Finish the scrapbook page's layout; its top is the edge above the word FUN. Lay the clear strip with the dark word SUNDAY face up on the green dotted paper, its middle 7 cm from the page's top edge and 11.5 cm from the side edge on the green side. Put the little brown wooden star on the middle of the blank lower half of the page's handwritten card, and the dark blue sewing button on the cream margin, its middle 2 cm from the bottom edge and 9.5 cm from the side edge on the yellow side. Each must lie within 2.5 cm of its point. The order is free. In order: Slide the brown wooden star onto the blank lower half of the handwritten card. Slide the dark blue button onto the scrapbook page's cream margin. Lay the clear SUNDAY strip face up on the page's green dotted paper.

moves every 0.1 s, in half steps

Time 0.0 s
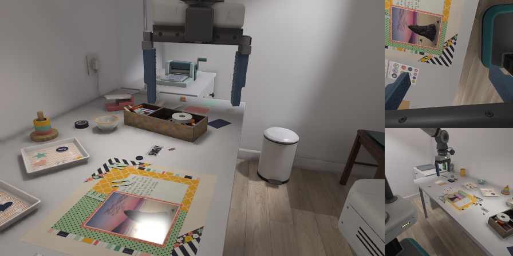C523 R501524336499600500600501503110e585427326

R500500500500500500460
R499504504500500500460
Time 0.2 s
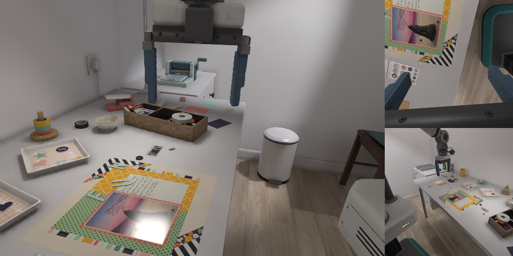C523 R501524336499600500600501503103e585427326

R497510513500500500460
R496520532500504500460
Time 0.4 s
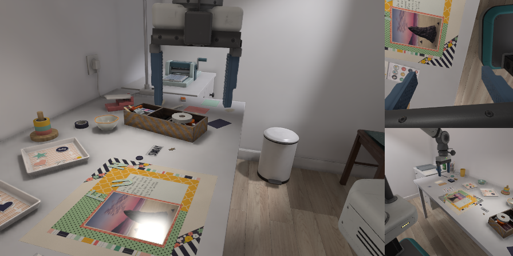C523 R501525338499600500600501503085e584427326

R493532552500508500460
R489546569500514500460
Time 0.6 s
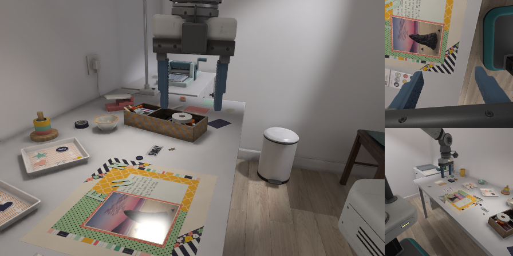C523 R500529344499600500600501499067e582428328

R486556580500522500460
R486560588500530500460
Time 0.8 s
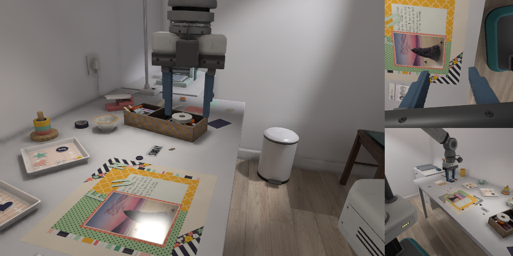C523 R498535353500600500600500490049e578431332

R487560590500532500500
R487560590502532499500
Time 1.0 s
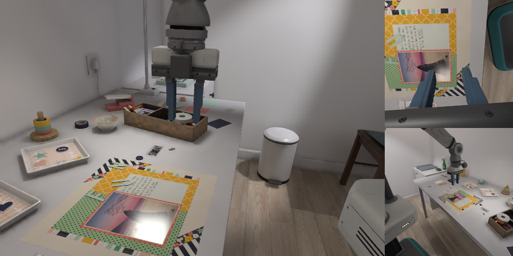C523 R497542363500600499598500478031e573434337

R486560588502532499500
R486560588500532500500
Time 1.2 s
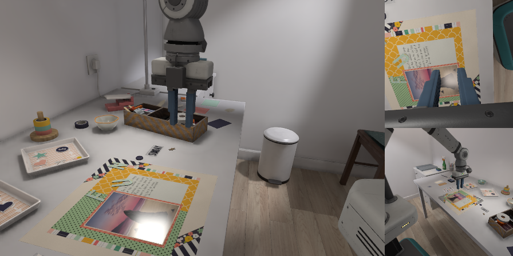C523 R495548372500600500594500467023e569438342

R484560589500532500500
R485560591502532501500
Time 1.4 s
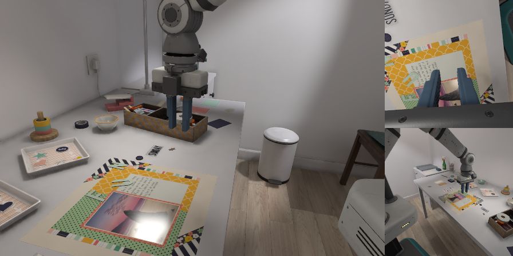C523 R493554381500600499590499456023e564443348

R486560588502532501500
R486560588500532500500
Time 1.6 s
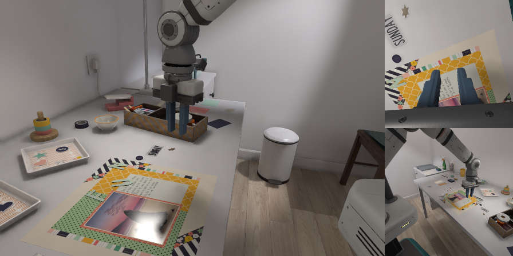C523 R492561391500600500584500446023e561449354

R486560588500532500500
R485560591502530499500
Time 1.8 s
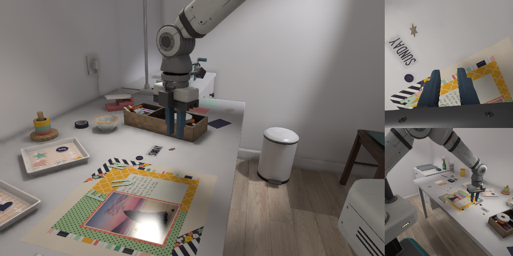C523 R490567400500600499577499436023e557456360

R486560588502530501500
R487556582502526501500
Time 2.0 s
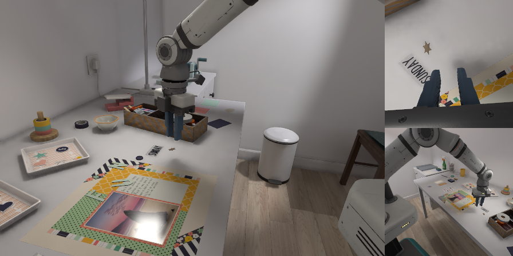C523 R489574410500600500570500429023e555463366

R488550573500518500500
R492536554500508500500
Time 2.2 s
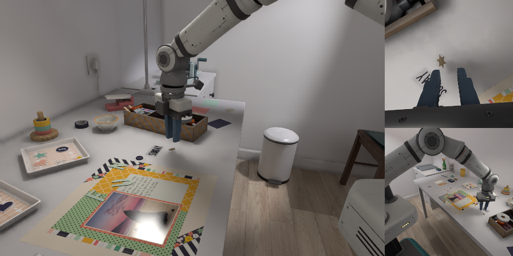C523 R488577415500600500567499425023e553470371

R495524535
R496510518
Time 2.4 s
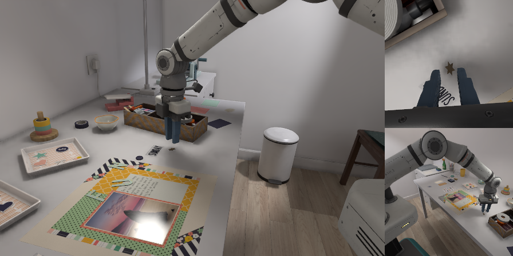C523 R487580420500600499566499425023e552474373

R498502507
hold
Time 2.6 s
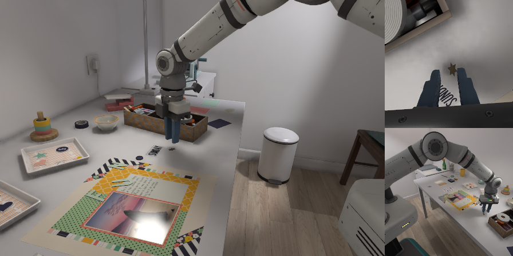C523 R487581420500600500566500425023e552475374

hold
R500500500
R501504498
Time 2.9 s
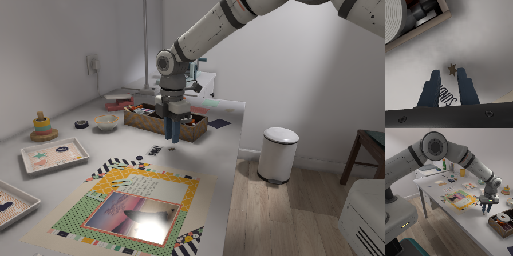C523 R487581420500600500566500425023e552475374

R503510495500496500500
R505516495500488500500
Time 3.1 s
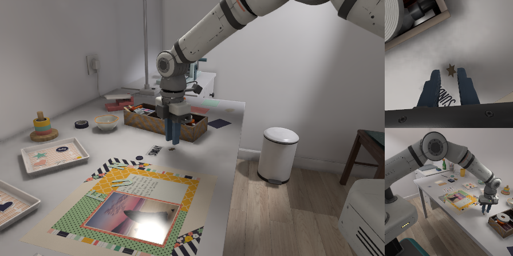C523 R487582420500600500568500426023e551475374

R505522495500482500500
R503524495500480500500
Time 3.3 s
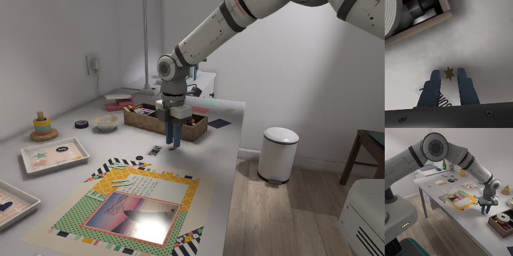C523 R488585419500600500573500431023e551476374

R501522498500482500500
R502520499500488500500
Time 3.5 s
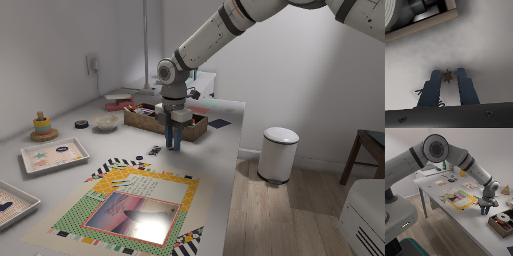C523 R488587419500600500577500436023e551477374

R500518500
R500518500500498500500
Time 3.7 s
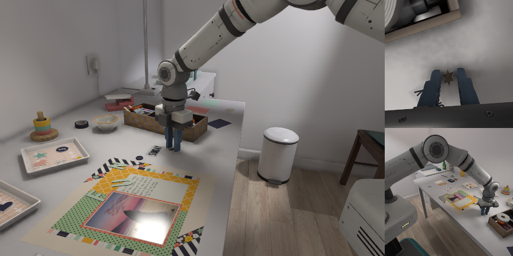C523 R488587419500600500577500437022e551478374

R500522500
R501524498
